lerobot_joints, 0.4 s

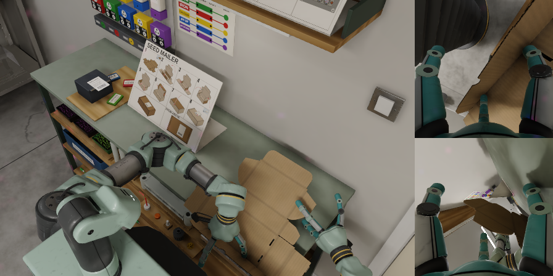R joints 38 32 -35 67 -59 54 -36, 650 -147 92, 50 87 1, -81 47 -34, 142, tips 0 -82 147, 71 41 147, -71 41 147. L joints 75 16 -91 107 -131 109 115, 376 10 14, -17 0 -99, 49 87 -8, 142, tips 0 82 147, 71 -41 147, -70 -41 147. Torso joints 331. Base. Camera -66 -347 1106, 51 47 -72, 68 -73 0
{"right_j1.pos": 37.9, "right_j2.pos": 32.3, "right_j3.pos": -35.0, "right_j4.pos": 67.4, "right_j5.pos": -58.6, "right_j6.pos": 53.7, "right_j7.pos": -36.1, "right_grip.pos": 100, "right_thumb_x.pos": 0.0, "right_thumb_y.pos": -82.3, "right_thumb_z.pos": 146.7, "right_index_x.pos": 70.8, "right_index_y.pos": 40.9, "right_index_z.pos": 146.7, "right_middle_x.pos": -70.8, "right_middle_y.pos": 40.8, "right_middle_z.pos": 146.7, "left_j1.pos": 74.5, "left_j2.pos": 16.1, "left_j3.pos": -90.6, "left_j4.pos": 106.6, "left_j5.pos": -131.0, "left_j6.pos": 108.8, "left_j7.pos": 115.5, "left_grip.pos": 100, "left_thumb_x.pos": 0.0, "left_thumb_y.pos": 81.7, "left_thumb_z.pos": 146.7, "left_index_x.pos": 70.6, "left_index_y.pos": -41.2, "left_index_z.pos": 146.7, "left_middle_x.pos": -70.1, "left_middle_y.pos": -40.6, "left_middle_z.pos": 146.7, "t1.pos": 331.2, "forward.pos": 0.0, "left.pos": 0.0, "turn_left.pos": 0.0}

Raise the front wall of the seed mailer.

{"right_j1.pos": 38.9, "right_j2.pos": 30.2, "right_j3.pos": -36.0, "right_j4.pos": 66.9, "right_j5.pos": -59.4, "right_j6.pos": 51.6, "right_j7.pos": -34.9, "right_grip.pos": 100, "right_thumb_x.pos": 0.0, "right_thumb_y.pos": -82.3, "right_thumb_z.pos": 146.8, "right_index_x.pos": 70.7, "right_index_y.pos": 40.8, "right_index_z.pos": 146.8, "right_middle_x.pos": -70.7, "right_middle_y.pos": 40.8, "right_middle_z.pos": 146.8, "left_j1.pos": 77.8, "left_j2.pos": 19.0, "left_j3.pos": -93.0, "left_j4.pos": 114.8, "left_j5.pos": -141.0, "left_j6.pos": 108.0, "left_j7.pos": 121.8, "left_grip.pos": 100, "left_thumb_x.pos": 0.0, "left_thumb_y.pos": 81.8, "left_thumb_z.pos": 146.2, "left_index_x.pos": 70.9, "left_index_y.pos": -41.3, "left_index_z.pos": 146.6, "left_middle_x.pos": -70.5, "left_middle_y.pos": -39.6, "left_middle_z.pos": 146.8, "t1.pos": 331.2, "forward.pos": 0.0, "left.pos": 0.0, "turn_left.pos": 0.0}
